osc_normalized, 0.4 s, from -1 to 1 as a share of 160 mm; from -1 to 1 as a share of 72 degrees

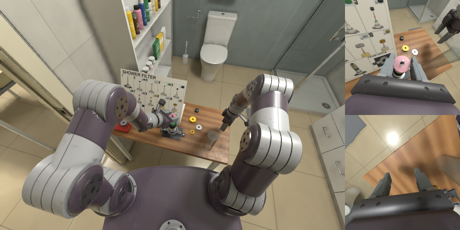R 432 -320 91, 0 0 -100, -77 64 0, 64. L 428 -4 192, 54 -58 -61, -73 -68 0, 43. Base. Head 0 56. Camera 13 -1 821, 56 0 -83, 0 -100 0

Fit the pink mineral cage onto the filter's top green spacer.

[0.000, 0.000, 0.000, 0.000, 0.000, 0.000, -0.35, 0.000, -0.001, -0.104, 0.000, 0.000, 0.000, 0.30, 0.000, 0.000, 0.000, 0.000, 0.000]
